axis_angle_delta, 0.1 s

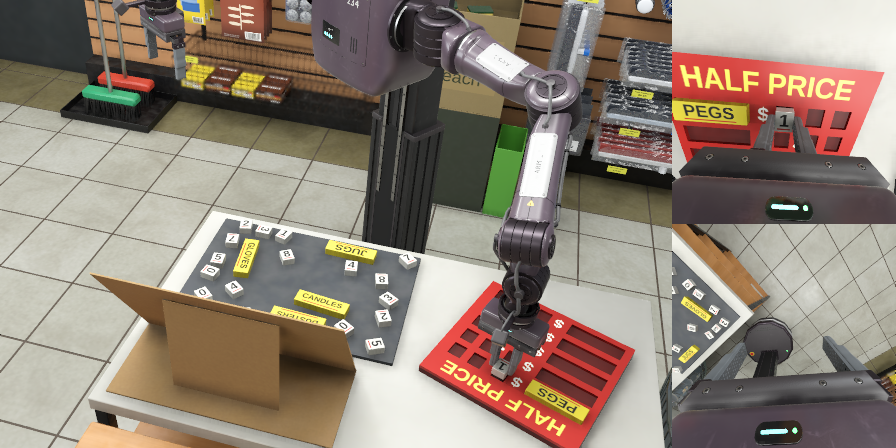R 463 -201 331, 0 0 -100, 0 -100 0, 110. L 295 687 47, 0 0 -100, 24 -97 0, 25. Base. Camera 1156 1171 1084, -52 -59 -62, -77 63 5

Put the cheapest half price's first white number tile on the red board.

right position: 0.0 0.0 0.0; rotation: 0.71 -0.70 0.03 0.1
left position: 0.0 0.1 0.0; gripper: 1.5
base: 0.0 0.0 0.0
